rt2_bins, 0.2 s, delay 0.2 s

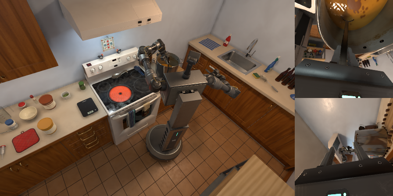R 419 -533 1174, 70 64 32, 28 16 -95, 60. L 530 -35 1225, -21 -50 -84, 63 -72 27, 21. Base. Camera -791 603 2302, 60 -20 -78, -22 -97 7

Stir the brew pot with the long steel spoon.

0 128 128 128 128 128 128 116 151 138 125 138 107 136 255 128 128 128
